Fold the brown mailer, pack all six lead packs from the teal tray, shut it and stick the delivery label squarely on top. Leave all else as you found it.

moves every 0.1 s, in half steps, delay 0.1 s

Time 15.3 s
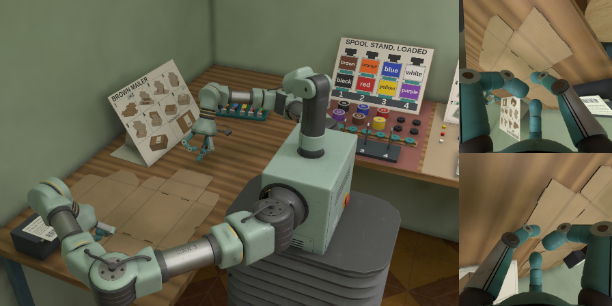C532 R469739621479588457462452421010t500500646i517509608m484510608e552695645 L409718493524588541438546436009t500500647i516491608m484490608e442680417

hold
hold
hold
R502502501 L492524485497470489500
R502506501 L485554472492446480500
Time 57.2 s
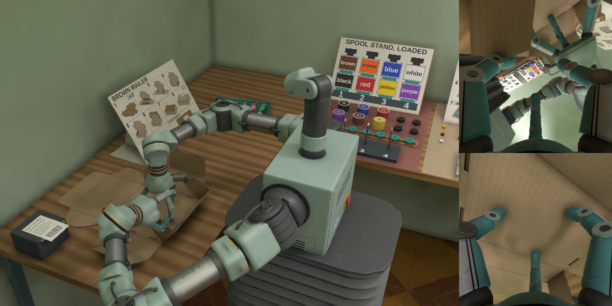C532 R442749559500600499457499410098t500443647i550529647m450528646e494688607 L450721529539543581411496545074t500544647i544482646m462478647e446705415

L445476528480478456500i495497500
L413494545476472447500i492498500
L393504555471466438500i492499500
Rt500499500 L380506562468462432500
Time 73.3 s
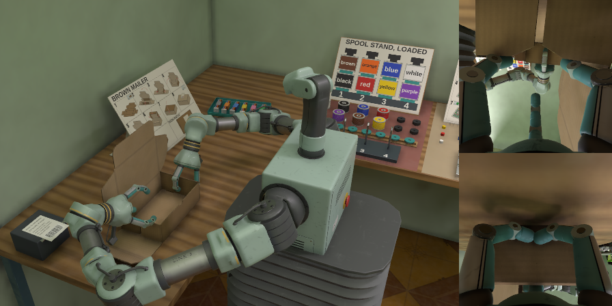C532 R454751584474582449560472425009t500489627i506502625m483511632e536710636 L433727536553543573419552528079t500550647i545481647m462478647e439705434

L514434525t500473494i465514489m529516490
Rt500510495i489495492m524485480 L522452545t500502500i502495500m494496501
L536476577504496500500t500511502m484491504
Rt500510494i488494491m525484479 L549494606509492500500i518489505
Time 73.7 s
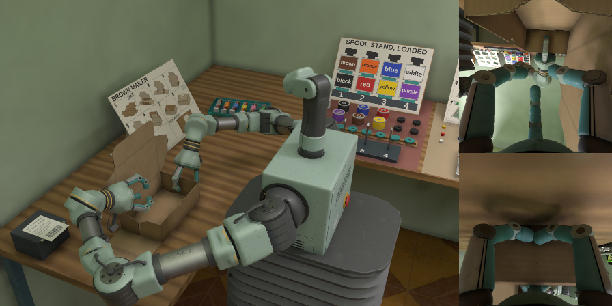C532 R454750584474582449560472425008t500489627i506502625m483511632e536710636 L434717540553542573420552528035t500531644i520489642m481488642e437701436

L560504623514488498500
Rt500511494i487493490m526484478 L564508632519486498500
Rt500511493i487493489m526483476 L564508632522482498500
L563508630522482500500e508544581
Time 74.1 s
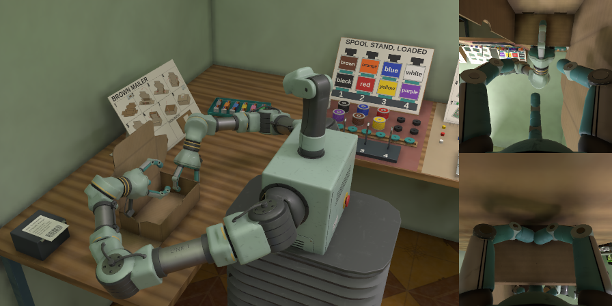C532 R454750584474582449560472425008t500490627i506502625m484511632e536710636 L443717559550537578418551528071t500544646i538478647m463478647e436705447

L556510610518484500500
L544514588512490499500
L528530555
L517542529
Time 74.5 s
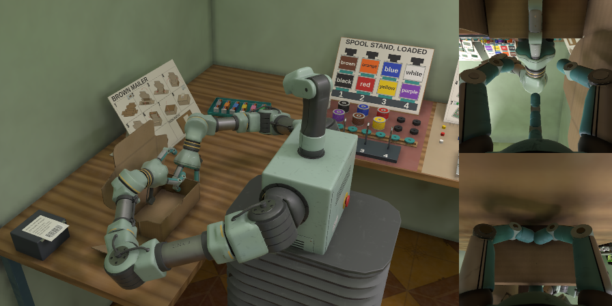C532 R454751584474582449560472425008t500490626i506502625m484511632e536710636 L452719579543529586416548526071t500544646i538478647m462478647e437712459

L504544509
L500534500
L499524497
L500518496
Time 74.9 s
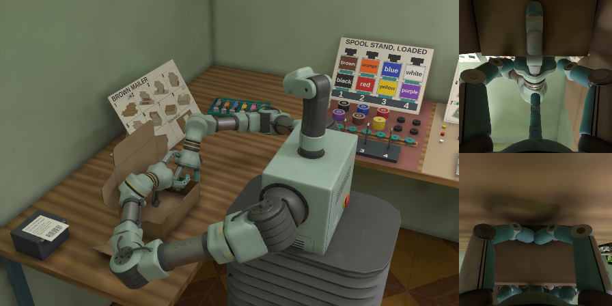C532 R454751584474582449560472425008t500490626i506502625m484511632e536710636 L454725583542528586416548525071t500544646i538478647m462478647e439716462

L502520496
L503526495
L503532495t500503501i502502500
L503536495t500504501
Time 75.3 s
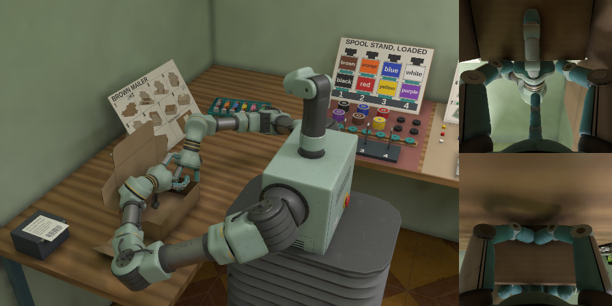C532 R454751584474582449560472425008t500490626i506502625m484511632e536710636 L453726583542527587416547526069t500541646i536476647m462478647e440717462

Lt500506501i503504500
hold
Lt500509501i504505500
Lt500510501
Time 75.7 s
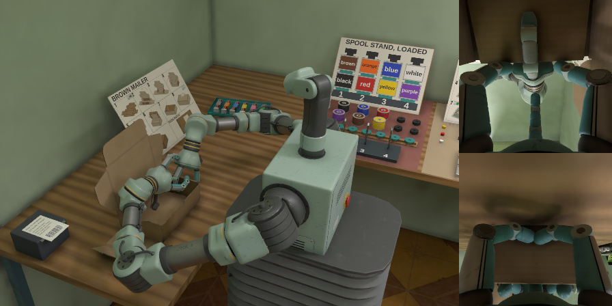C532 R454751584474582449560473425008t500490626i506502624m484511632e536710636 L453727582541526587415545527068t500539646i535474646m462478647e440719462

Lt500511502i505506501
L507530495t500512502i506506501
Lt500513502i506507501
Lt500514501i507507500
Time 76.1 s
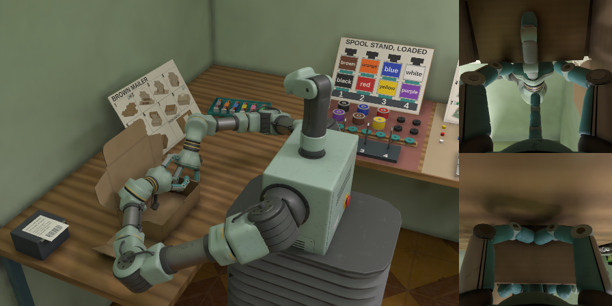C532 R454751584474582449560472425008t500490626i506502624m484510632e536710636 L453727582541526587415545527068t500539646i534474646m462478647e440719462

R505512498 L506534497492500494500t500514501i508507500
R505518498 L506538497t500515501i508508500
R505520498 L505542496i509508500
Rm526484475 Lt500516501i510508501
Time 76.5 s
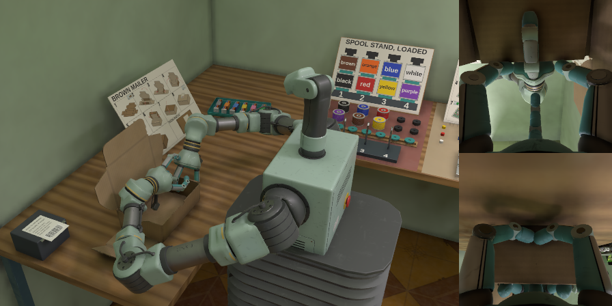C532 R454751584473582449560473425008t500490626i506502624m484510632e536710636 L453727582541525588415545527068t500540646i534475646m462478647e440719462

R505520498 Li511509501
Rt500511495 Lt500517501
Ri487493491 Lt500517501i512509501
Lt500518501i513510500
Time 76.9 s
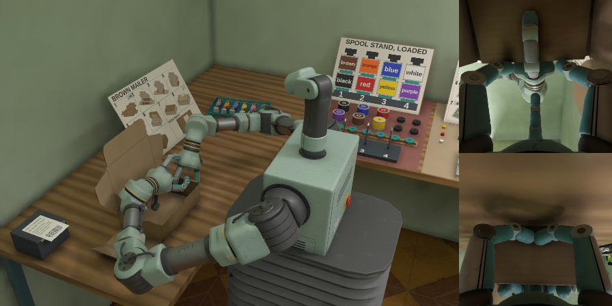C532 R454751584473582449560473425008t500490625i506503624m484511632e536710636 L453727582541525588415545528068t500541646i534476646m462478647e441720462

Lt500518501i514510500
Lt500519501i515510500
Li515511500
Lt500519501i516511500
Lt500520501i517511500
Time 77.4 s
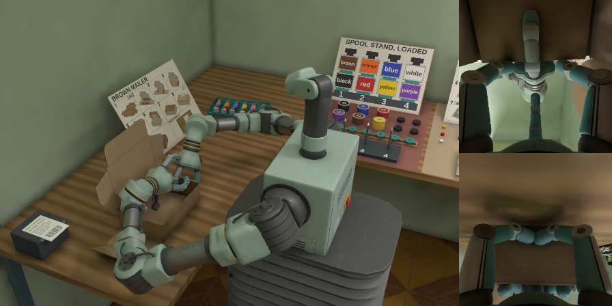C532 R454751584473582449560473425008t500490625i506503624m484511632e536710636 L453727582541525588415545528069t500542646i534477646m462478647e441720462

R505518498m526484476 L503538499
R504516500t500504499i494497497m519488484 L503524499i518511500
R503512499t500490506i509505505m503497495 L504506502i519511500
R503508499t500482507i519512509m491504500 L504488502
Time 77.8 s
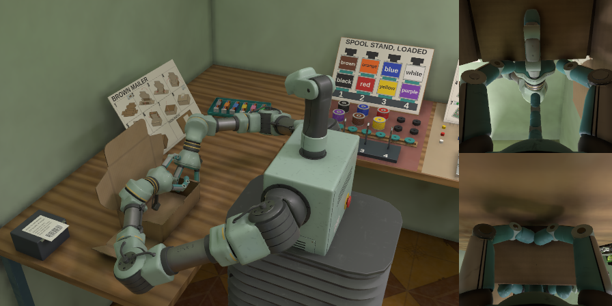C532 R454751584473582449560473425008t500490625i506503623m484511632e536710636 L453727582542525587415546527069t500543646i535479646m462478647e440719462

R502504501t500480508i522514510m489505501 L501468503i519508500
R501494503t500484505i519512506m489505501 L495444493t500513500
R501490503t500489504i514508503m495503501 L492428476t500504500
R502490501t500491503m499501500 L484436444497500501500t500488500i503501499
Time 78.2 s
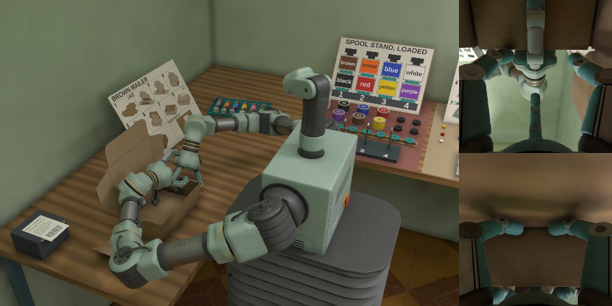C532 R454751584474582449560472425044t500471632i526516632m473515632e536710636 L453722582542527587416549525089t500561647i552487647m462478647e439715462

R503490499t500498501i498497499m505498498 L473464416494500503500t500485500i490495500
R500490500t500506498i487492495m510494496 L458488390485500508500t500487499i487493500
R500482500t500512496i482489492m514492493 L445496372475500514500i490495500
R500452500t500510496m510494495 L437498361466500518500i493495500
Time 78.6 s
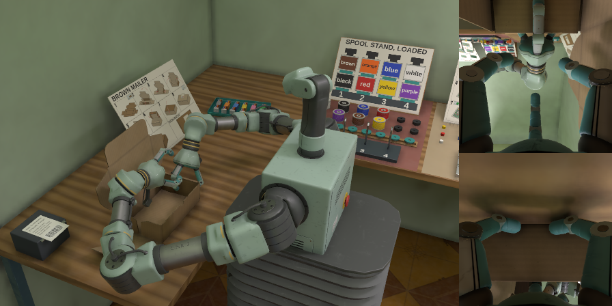C532 R454750584474582449560472425037t500470633i523513630m479512630e536709636 L448716569541533585415548523074t500545647i543482646m462478647e436708452

R503414499t500497501i507504504m492505504 L436498359461502518500
R506374497t500493502i512508507m488507505 L434500358465502516500
R513352493t500493502i514509507m488507504 L433500355473502513500
R522356489t500498500i505503501m496502501 L431502354
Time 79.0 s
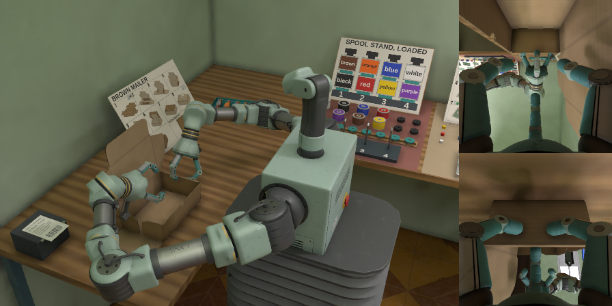C532 R454736584474582449560472425043t500470633i525514633m474515633e535704637 L437716545537553577411542514072t500544646i538478646m462478647e436696436

R529376483i500500499m501499500 L433500355
R525418486i498499499 L441500370497500501500
L451500394
L470500432
